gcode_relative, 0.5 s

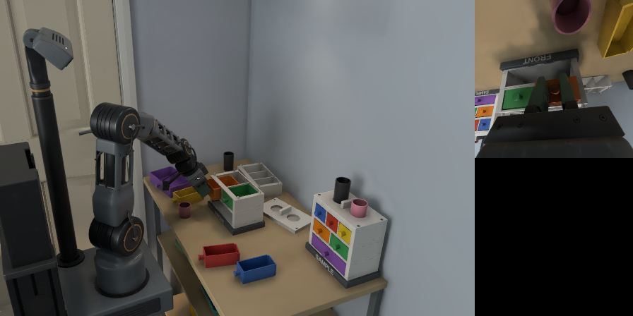R 406 186 112, 46 -1 -89, 2 100 0, 22. Base. Camera -142 -1053 870, 44 79 -42, 88 -47 2

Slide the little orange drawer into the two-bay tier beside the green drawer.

G91 G1 X25.3 Y-0.4 Z-0.6 A0.0 B0.0 C0.0 S11.8
